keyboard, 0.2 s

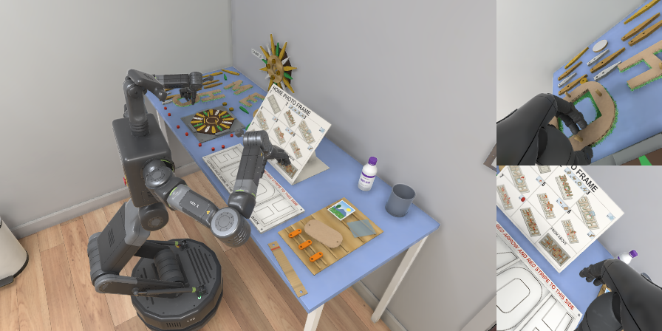R 89 851 959, 0 100 0, 70 0 71, 96, tips 15 -12 123, 21 106 124, 4 106 125, -13 107 122, -28 104 102. L -331 978 1687, -6 100 8, 60 9 -80, 25, tips 16 -27 124, 24 -67 125, 6 -67 125, -10 -40 60, -21 -40 54. Base. Camera 1068, 0 66 75, 100 0 0

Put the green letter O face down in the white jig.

L> d24 r2 s42 e9 x14 ring 0 -1 -1 little -1 0 -2
